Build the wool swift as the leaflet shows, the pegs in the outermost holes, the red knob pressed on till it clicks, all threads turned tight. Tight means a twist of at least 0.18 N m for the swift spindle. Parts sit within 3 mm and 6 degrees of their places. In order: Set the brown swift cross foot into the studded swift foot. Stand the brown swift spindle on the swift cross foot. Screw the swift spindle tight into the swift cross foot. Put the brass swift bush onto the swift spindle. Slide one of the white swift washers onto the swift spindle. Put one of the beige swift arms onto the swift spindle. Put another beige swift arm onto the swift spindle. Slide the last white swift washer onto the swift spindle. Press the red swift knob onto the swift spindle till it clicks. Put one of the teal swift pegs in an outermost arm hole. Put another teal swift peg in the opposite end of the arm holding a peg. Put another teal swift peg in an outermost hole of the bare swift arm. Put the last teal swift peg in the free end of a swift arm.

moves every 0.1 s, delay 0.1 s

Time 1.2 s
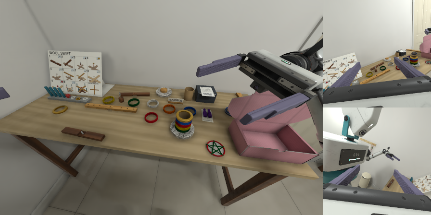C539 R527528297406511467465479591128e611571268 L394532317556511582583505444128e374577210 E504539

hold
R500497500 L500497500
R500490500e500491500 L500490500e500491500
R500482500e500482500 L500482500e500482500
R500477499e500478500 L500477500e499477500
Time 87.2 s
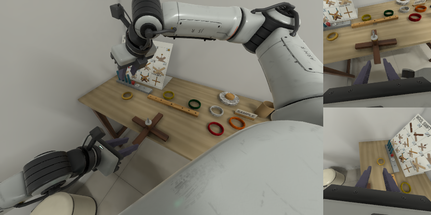C547 R463561356456577547573500568044e567517332 L468612303537575556584500445046e384568220 E468547

B486500509
B480500511
B475500513
B471499516
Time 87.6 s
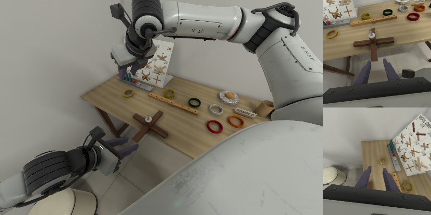C547 R463561356456577547573500568044e567517331 L468612303537575556584500445046e384568218 E468547

B466499519
B462499521
R499499499 B458499523
B454499526
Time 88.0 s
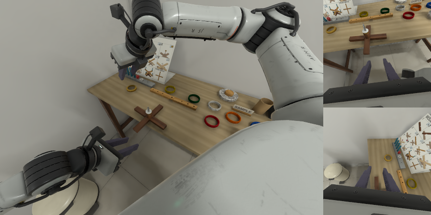C546 R463561356456577547573500568044e567517331 L468612303537574556584500445046e385568217 E468547

L499500500 B450499528
B447499530
B443498531
B440498533
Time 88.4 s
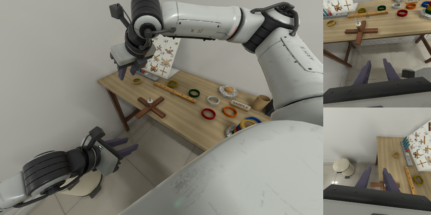C546 R463561356456577547573500568044e567517330 L468612303537574556584500445046e385568216 E468547

B437498535
R500500499 B435498536
B433498537
B431498539
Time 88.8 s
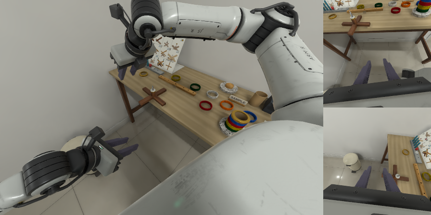C546 R463561356456577547573500568044e567517330 L468612303537574556584500445046e386568215 E468547

B429497540
L500500499 B428497540
B427497540
B426497541
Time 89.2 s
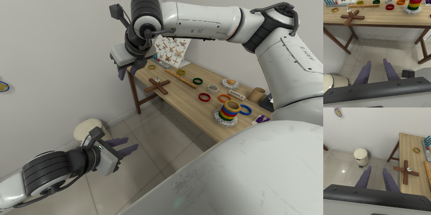C546 R463561356456577547573500568044e567517330 L468612303537574556584500445046e386568214 E468547

B426497541
B427498541
B427498540
B428497540
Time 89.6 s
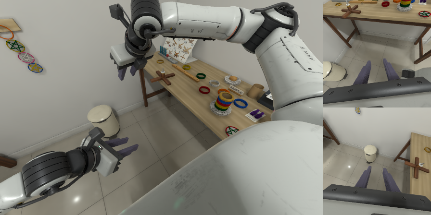C546 R463561356456577547573500568044e567517330 L468612303536574556584500445046e385568214 E468547

B429497540
B430497539
B432498538
B434498537
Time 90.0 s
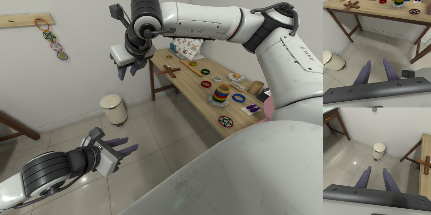C546 R463561356456577547573500568044e567517330 L468612303537574556584500445046e385568215 E468547

B436498535
B439498533
B442498532
B446499531
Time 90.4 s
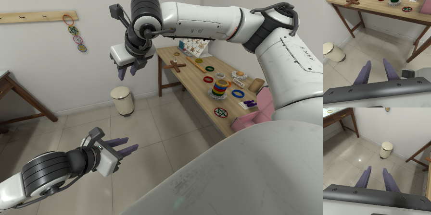C546 R463561356456577547573500568044e567517331 L468612303536574556584500445046e385568216 E468547

B449499529
B453499526
L501500501 B456499524
B460499522
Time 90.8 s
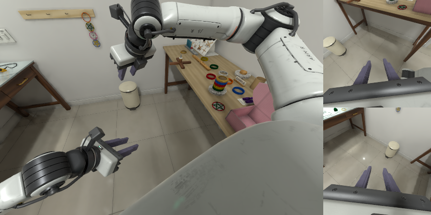C546 R463561356456577547573500568044e566517331 L468612303536574556584500445046e385568217 E468547

B465499519
B470499517
R501501501 B474500514
R501500501 B479500512
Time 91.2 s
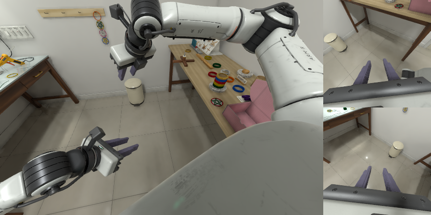C546 R463561356456577547573500568044e567517331 L468612303536574556584500445046e384568218 E468547

B484500509
B489500506
B493500503
B498500500
